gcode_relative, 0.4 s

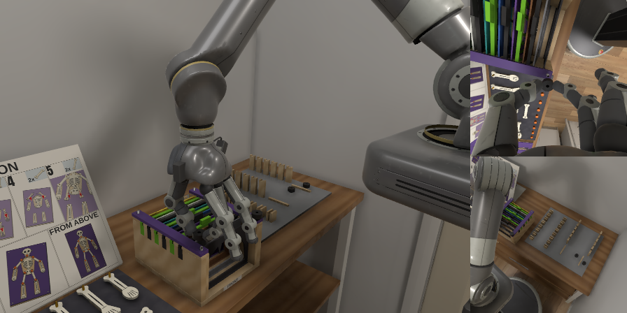R 348 372 180, -3 -2 -100, -93 -35 3, 17, tips 0 -23 175, 30 95 176, 0 17 177, -30 94 177. Base. Camera -159 740 559, 70 -62 -35, -65 -76 4

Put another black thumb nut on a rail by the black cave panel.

G91 G1 X1.2 Y-3.5 Z-7.2 A0.0 B0.0 C0.3 S2.8
